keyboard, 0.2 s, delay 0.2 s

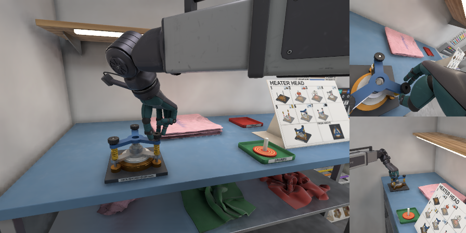R -50 172 443, -1 100 0, 49 1 87, 33, tips 15 24 122, 24 71 123, 6 71 123, -9 31 78, -18 32 70. Base. Camera 291, 1 26 96, 100 -2 0

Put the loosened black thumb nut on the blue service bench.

> f2 e19
